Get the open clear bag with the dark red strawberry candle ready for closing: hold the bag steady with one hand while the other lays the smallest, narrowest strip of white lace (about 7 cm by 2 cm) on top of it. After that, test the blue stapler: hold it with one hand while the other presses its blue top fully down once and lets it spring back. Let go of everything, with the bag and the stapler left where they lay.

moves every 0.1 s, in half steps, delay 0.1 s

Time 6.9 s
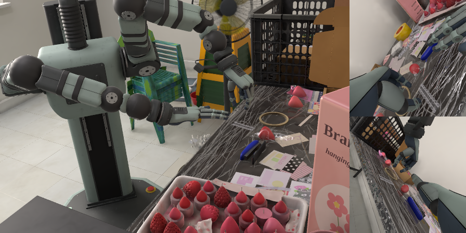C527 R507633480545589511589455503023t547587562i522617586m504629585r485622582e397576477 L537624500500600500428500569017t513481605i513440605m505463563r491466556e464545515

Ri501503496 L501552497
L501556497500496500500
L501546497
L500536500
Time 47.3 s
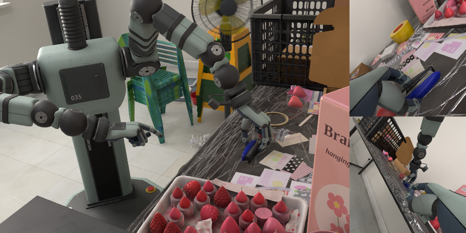C527 R467633466545589511589455503000t527566579i524592602m504534554r492532549e355585463 L541638465492599488415500552026t513481604i520443605m506442605r492466549e475548512

L499500503e551476544
Le559480551
Lt501486497r500499499e560488551
Le564494549
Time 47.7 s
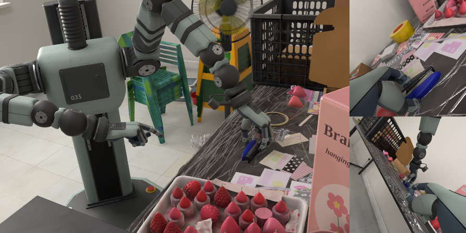C527 R467633466545589511589455503000t527566579i524592602m504534554r492532549e355585463 L541638465492599488415500553026t513481604i520443605m506442605r492465547e484544521

L498502501e568502547
Le568512547
Le569520544
L499502503e567526541
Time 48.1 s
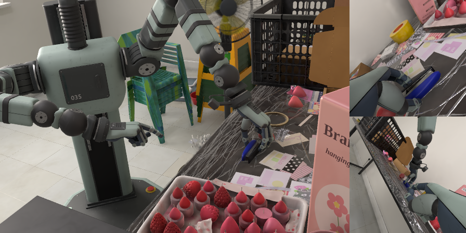C527 R467633466545589511589455503000t527566579i524592602m504534554r492532549e355585463 L541637465492599488415500553026t513481604i520443605m506442605r491464547e501545535

L499504503e567534536
Le563540534
R494506501499504494500 L496492500e543530524
R483516502494510483500 L494470496e512506512
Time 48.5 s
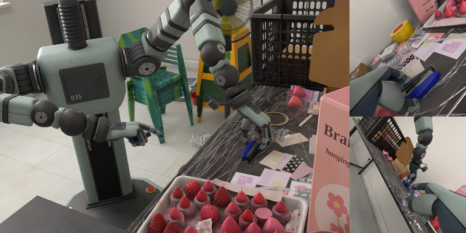C527 R467633466545588511589454503000t527566579i524592602m504534554r492532549e355585463 L541637465492599487415500553026t513481604i520443605m506442605r491464547e512550541

R473524500492516475500 L483450488502498499500
R470524502490518471500 L465442484503498496500
R472528502490520471500 L444452485510498493500
R475528503490520471500 L423470489515496490500
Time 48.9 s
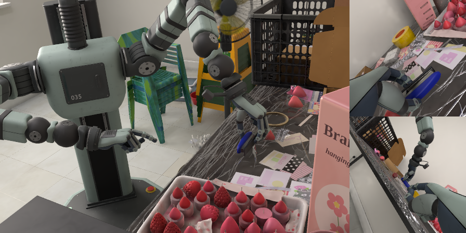C527 R462638466561579500579439496000t527566579i524592602m504534554r492532549e347594463 L536628462494599489415501552026t513481604i520443605m506442605r491464547e510548542

R475528503490518471500 L407486492519494489500
R474528502490518471500 L399494494522494485500
R474528502490518471500 L395496494523494484500
R475528503490518471500 L393498495523494484500
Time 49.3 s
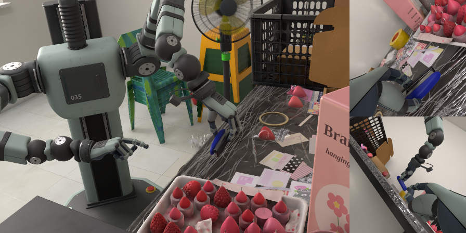C527 R457644465576563484562422490000t527566579i524592602m504534554r492532549e339614466 L514625461505600506412502548026t513481604i520443605m506442605r491464547e488541528

R478528504490518471500 L395500494522494487500
R479526502490518471500 L397500495522494487500
R479528502490520471500e503586534 L404504496522494487500
R477528502490520471500 L416510497519496489500
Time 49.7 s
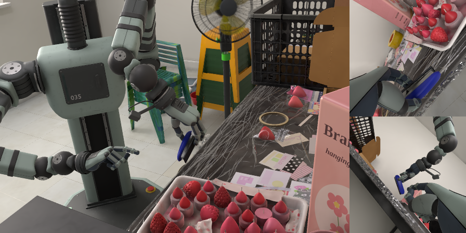C527 R453649465584547471545412489000t527566579i524592602m504534554r492532549e338627470 L495626461514597521411503545026t513481604i520443605m506442605r491464547e472542519

R479528503490518471500 L438524497513498491500e445536460
R481526503490518471500 L467538496508498494500e476536460
R491526500492518475500 L491544495e497532466
R505520493492514479500 L506538495
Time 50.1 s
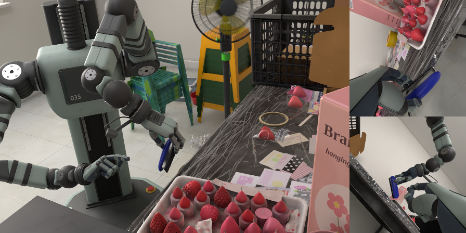C527 R449655465586524455522403490000t527566579i524592602m504534554r492532549e342647480 L484633460520593530410505543026t513481604i520443605m506442605r491464547e459550509

R530514479495510485500 L515526495
R555506466498506492500 L522512491500500500500
R556502468 L519504493
R530498483
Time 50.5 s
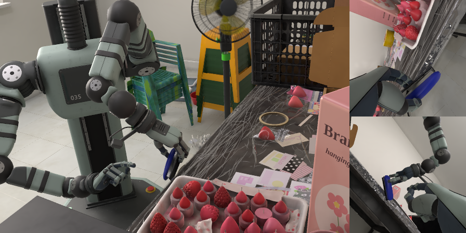C527 R456657459585517451514401491000t527566579i524592602m504534554r492532549e351652482 L487637458520593531410505543026t513481604i520443605m506442605r491464547e460552507

R506498499500500500500
hold
L501498502
hold
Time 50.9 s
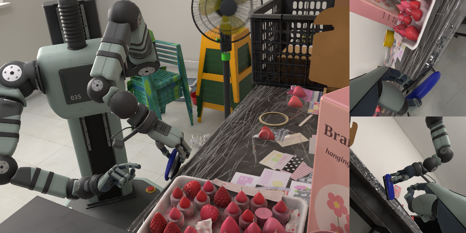C527 R458657458585517451514401491000t527566579i524592602m504534554r492532549e355652481 L487637458520593531410505544026t513481604i520443605m506442605r491464547e461552507

R500500500
R503500501 L501500502
hold
hold
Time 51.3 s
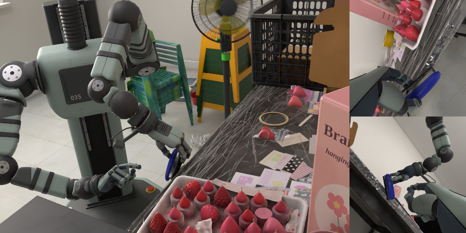C527 R459657458585517451514401491000t527566579i524592602m504534554r492532549e355652481 L488637458520593531410505544026t513481604i520443605m506442605r491464547e461553507

hold
R520498490 L501498502
R540498478
R550498471
R548500474
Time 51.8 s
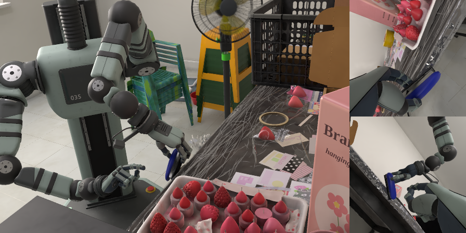C527 R463657456585517451514401491000t527566579i524592602m504534554r492532549e359652481 L488637458520593531410505544026t513481604i520443605m506442605r491464547e461553507

R528498484
R511498495
L499498503
hold
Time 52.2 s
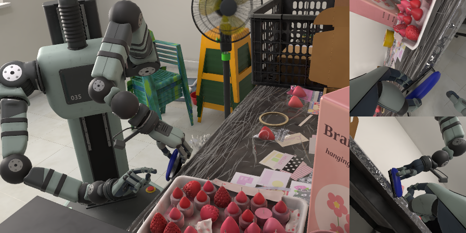C527 R470657452585517451514401491000t527566579i524592602m504534554r492532549e366652482 L488637458519593531410504544026t513481604i520443605m506442605r491464547e461553507

hold
hold
R509502500 L504498500
R521504497 L508498498
R527506496
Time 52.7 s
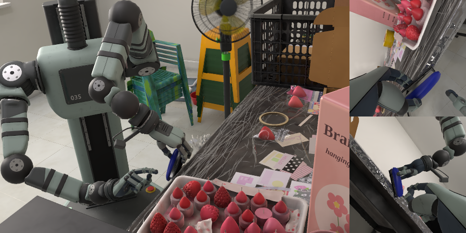C527 R471658451585517451515401491000t527566579i524592602m504534554r492532549e366652482 L489637457520593531410505544026t513481604i520443605m506442605r491464547e461553507

R525504497
R520502495 Lt503485497i499505499m499508497
R519500493
R517500494
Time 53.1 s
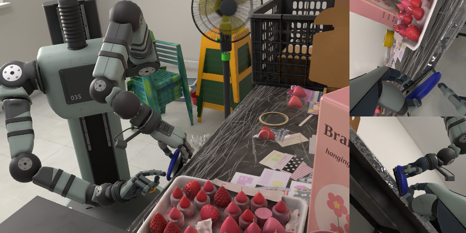C527 R476659450585517451514401491000t527566579i524592602m504534554r492532549e372653483 L489637457519593531410504544026t513481605i520443605m505442605r491464547e461553507

R515498495
R513498496
R517498494
R521498492
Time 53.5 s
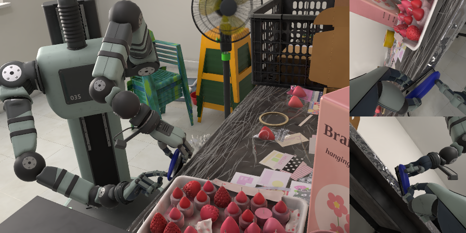C527 R478659449586516451513401492000t527566579i524593602m504534554r492532549e375653484 L489637457520593531410505544026t513480605i520443605m505442605r491464547e461553507

R524496490 L501502502
R528494489
R531494487
R536496487 Lt501488497i499507499
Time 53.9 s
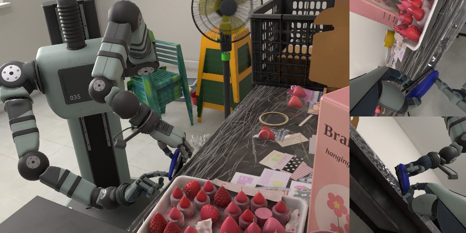C527 R479659448586513451511401494000t527566579i523595601m504534554r492532549e379654486 L489637457520593530410505543025t513479604i520442605m505441605r491464547e461553506

R538496490i501496501
R537496493i502493502
Ri503492504
Ri505491504
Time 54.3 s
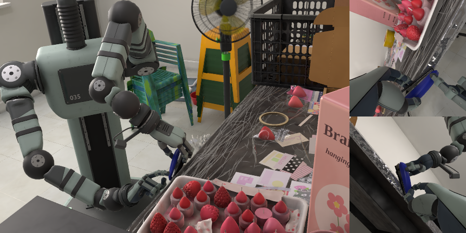C527 R481658447586511451509401494000t527566579i519600598m504534554r492532549e381654487 L489637457520593531410505543025t513479604i520443606m505441605r491464547e462553506

R526500494i506490505
Ri507489505
R529502495i507488505
R531504496i507487505
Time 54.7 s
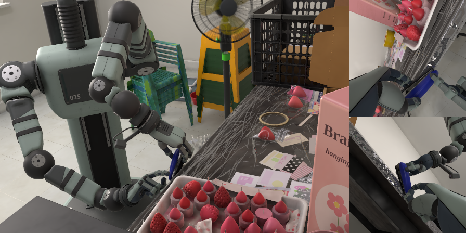C527 R481658447586511450509401494000t527566579i519599598m504534554r492532549e382654488 L489637457520593531410505543025t513479604i520443606m505441605r491464547e462553506

R533504495i508487506
R536506496i508486506
Ri509485506
Ri509482507
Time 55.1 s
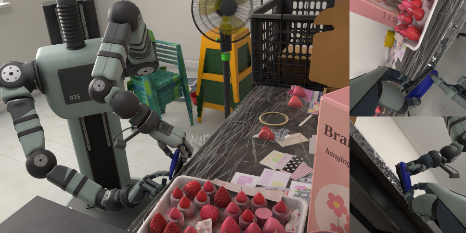C527 R481659447586510450508401494000t527566579i519601598m504534554r492532549e383654489 L489637457520593530410505543025t513479604i520442606m505441605r491464547e462553506

Ri509481507
Ri509480507
Ri509479508
R538504497i510478508
R542506495i510477508
R504500500500500500500i510476508 L505502502
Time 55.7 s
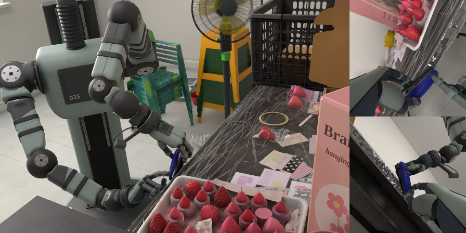C527 R481658447586509450507400494000t527566579i521600598m504534554r492532549e384654489 L489637457520593530410505543025t513479604i520442606m505441605r491464547e462553506

R504500503i509473508
Ri506477505
Ri501480503
R517504498 L500498500
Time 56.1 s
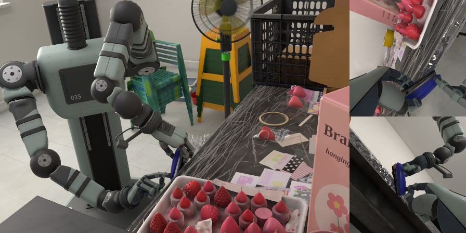C527 R480658447586505450502400495000t527566579i529587604m504534554r492532549e384655491 L490637458519593531410504543025t512481605i520444606m505443605r491464547e462553506

R517506498i499482502 L499498498
R511506504i499488502 L502498499
R504508507i499489501
R494506510i497489501
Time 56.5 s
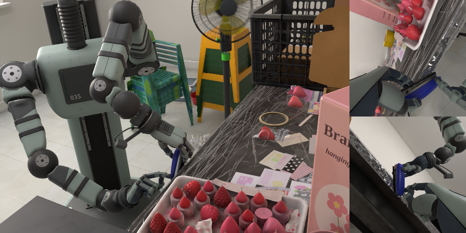C527 R479658447586506450504400494000t527566579i530581605m504534554r492532549e383655490 L489637457520593531410505544026t512481605i520444606m505443605r491464547e462553506

R486500512i498497500 L501498502i499504498m500506498
R473496518i499503500
R466496521i499507499
R459496525i498513498 Lt503484496i500504499
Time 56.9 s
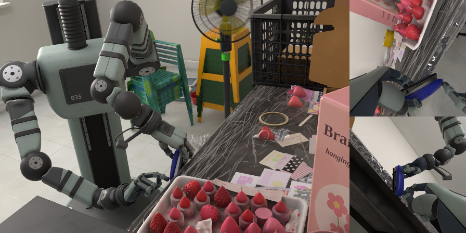C527 R477659450586509450507400493000t527566579i528575606m504534554r492532549e377655487 L490637457519593531410504544026t512482605i519444605m505443605r491464547e462553507

R454496529i498513497
R464496522i497511497
Ri498506498
hold
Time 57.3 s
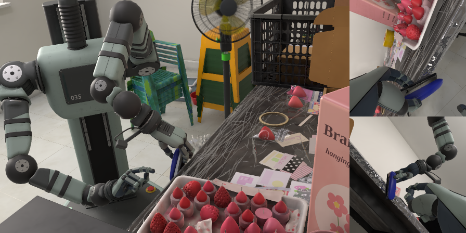C527 R468658455586510450507400493000t527566579i525590602m504534554r492532549e368654484 L489637457520593531410504544026t512481605i520443605m505442605r491464547e462553507

R501498502
hold
R498498501
R481500511e479504502 L492490506497500499500
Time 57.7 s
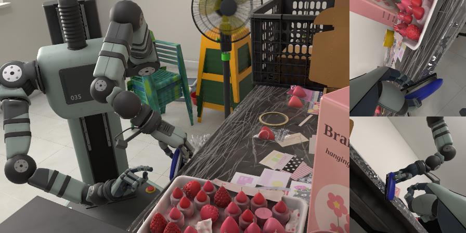C527 R468658455586510450507400493000t527566579i524592602m504534554r492532549e368654484 L489637457519593531410504544026t512482605i520443605m505442605r491464547e462553507

R457500526e450510507 L479480512496500502500
R442500535e436510509 L475462517489502505500
R438498537e434510515 L481444516481502511500
R458498527e452508515 L500436513475504517500
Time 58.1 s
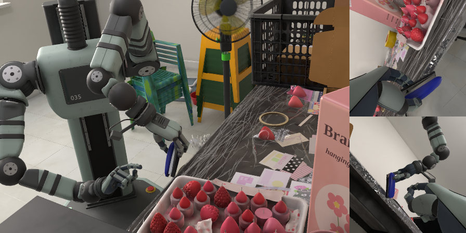C527 R458658460586510450507400493000t527566579i524592602m504534554r492532549e359656485 L486632459517595525410505544026t514481604i520443605m505442605r491464547e462549510

R484498512e478504509 L520440510471506519500
L548460508471506519500
L575482508473504518500
L593498508475504517500
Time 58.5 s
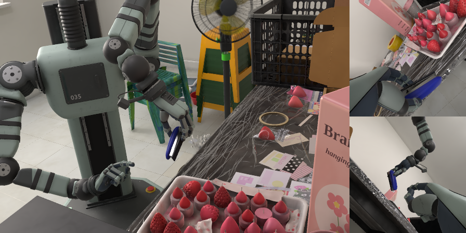C527 R455658462586510450507400493000t527566579i524592602m504534554r492532549e353657487 L492621460505600505412502547026t514481604i520443605m505442605r491464547e475539525

L600504509474506515500
L602506508474506515500
L602508508474504515500
L602510508474504515500
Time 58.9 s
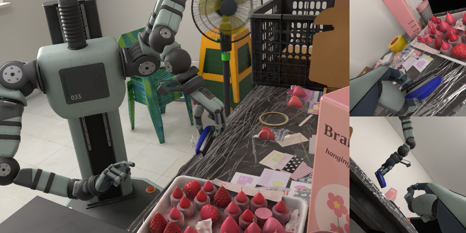C527 R455658462586510450507400493000t527566579i524592602m504534554r492532549e353657487 L513622461492599486413501550026t514481604i520443605m505442605r491464547e498541538

L602510508474504515500t500486496i499506498e598562572
L594514510476504514500e584566563
L579524510481504511500e565562551
L553532512486502507500
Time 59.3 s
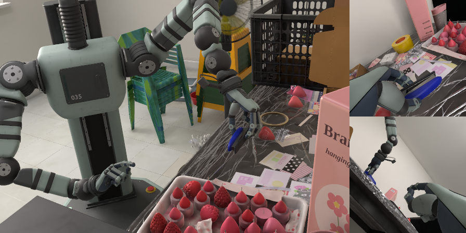C527 R455658462586510450507400493000t527566579i524592602m504534554r492532549e353657487 L534625461481593469415500553026t513481604i520443605m505442605r491464547e518552553

L529540515493500504500
L513538514
L505532511
L501526506
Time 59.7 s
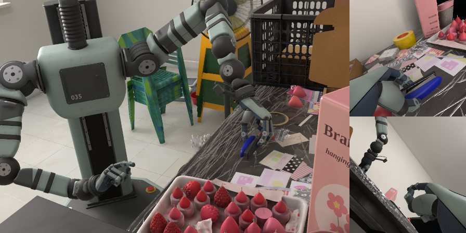C527 R455658462586510450507400493000t527566579i524592602m504534554r492532549e353657487 L540633464478591465415500553026t513481604i520443605m505442605r491464547e525561558

L500520504
L500512504
L499504503
hold
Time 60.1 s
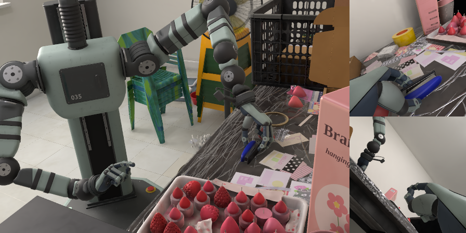C527 R455658462586510450507400493000t527566579i524592602m504534554r492532549e353657487 L541637464478591464415501553026t513481604i520443605m505442605r491464547e527563558

hold
Lt500491498i500504499m500504499
Lt500498500i500501500m500501500
Lt500501500i500499500m500499500
hold
Li500499500m500499500
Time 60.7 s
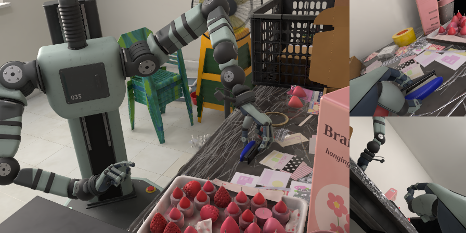C527 R455658462586510450507400493000t527566579i524592602m504534554r492532549e353657487 L541637464478591464415501553030t513483604i520442605m505441605r491464547e527563558

Lt500499500m500499500
Lt500502500i500497500m500497500
Lt500506500i499492500m500491500r500501503
Lt500508500i499489500m500489500r500501504
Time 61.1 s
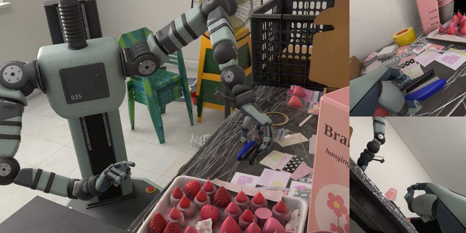C527 R455658462586510450507400493000t527566579i524592602m504534554r492532549e353657487 L541637464478591465415500553034t513485604i520439605m505439605r491464547e527563558

Lt500505500i500493500m500488500r500501504
Lt500501500m500491500r500501505
Lr500501504
Li500501500m499497500r500501504
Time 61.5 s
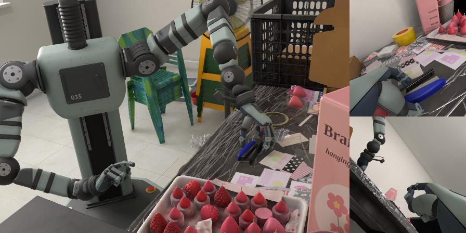C527 R455658462586510450507400493000t527566579i524592602m504534554r492532549e353657487 L541637464478591465415500553050t513491604i520430605m506428605r492466552e527563558

Lm499499501
Lm499500501
Lm499501501
Lm500502501
hold
Lm500503500
Lm500503500
Lm500504500
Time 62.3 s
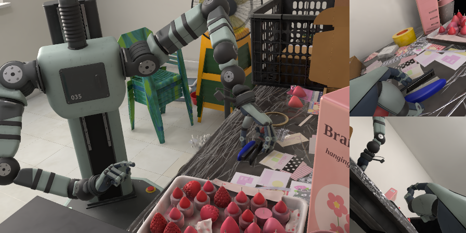C527 R455658462586510450507400493000t527566579i524592602m504534554r492532549e353657487 L541637464479591465415501553049t513490604i520431605m505428605r492466555e527563558

L496492502
L496470502m499504500
L494444501m500501500
L487430504
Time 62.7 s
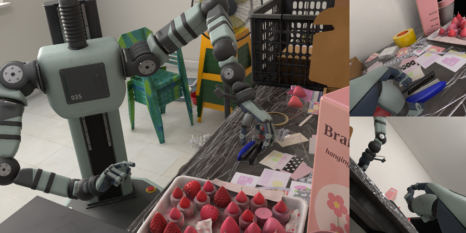C527 R455658462586510450507400493000t527566579i524592602m504534554r492532549e353657487 L541633464478591465415500553047t513490604i520431605m505432605r492466555e526562558

L478426509e492486524
L464422518500502500500m500499500e519528533
L457416526e527546529
L453414532e517530516
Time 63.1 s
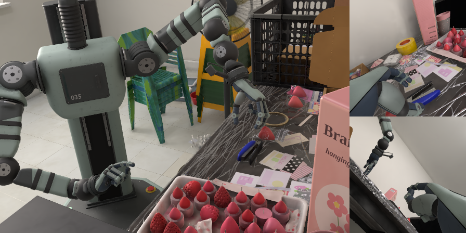C527 R455658462586510450507400493000t527566579i524592602m504534554r492532549e353657487 L535617467478591465416501554047t513490604i520431605m505431605r492466555e525561564

L454422529e505510506
L470454517500500500500
L489486505
hold
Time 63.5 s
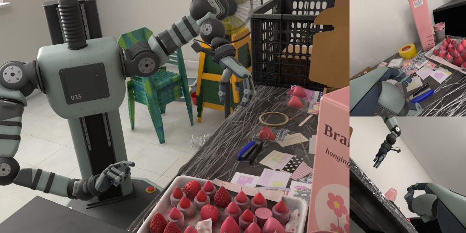C527 R455658462586509450507400493000t527566579i524592602m504534554r492532549e353657487 L528605472478591464416501554047t513490604i520431605m505431605r492466555e528565567

hold
hold
hold
L496496500
L494496501
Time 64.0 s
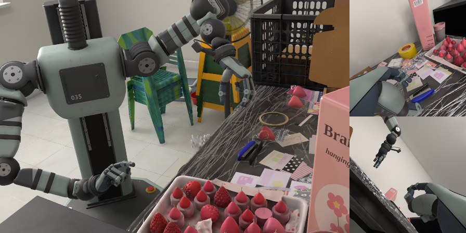C527 R455658462586510450507400493000t527566579i524592602m504534554r492532549e353657487 L528605472478591465416501554047t513490604i520431605m505431605r492466555e528565567

hold
hold
hold
hold
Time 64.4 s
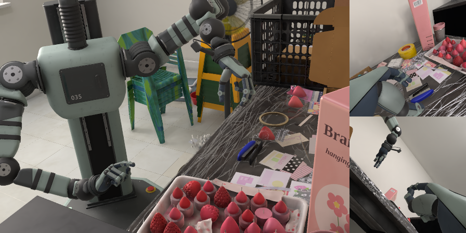C527 R455658462586510450507400493000t527566579i524592602m504534554r492532549e353657487 L528604471478591465416501554047t513490604i520431605m505431605r492466555e527565567

hold
hold
hold
hold
